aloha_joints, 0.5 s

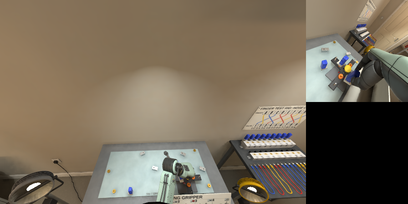R joints 12 -8 118 -31 -90 56, 439 -176 230, 0 2 -100, 28 -96 -2, 10, tips 20 35 148, 21 74 150, 8 54 75, -13 52 67. Torso joints 835. Base. Camera 117 6 1070, 80 5 -60, 7 -100 0
[0.218, -0.141, 2.061, -0.538, -1.579, 0.970, 0.09, 0.020, 0.035, 0.148, 0.021, 0.074, 0.150, 0.008, 0.054, 0.075, -0.013, 0.052, 0.067, 0.835, 0.000, 0.000, 0.000]

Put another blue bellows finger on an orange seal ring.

[0.365, -0.111, 1.921, -0.566, -1.504, 1.053, 0.00, 0.022, 0.052, 0.143, 0.023, 0.056, 0.145, 0.008, 0.054, 0.076, -0.013, 0.052, 0.067, 0.835, 0.000, 0.000, 0.000]
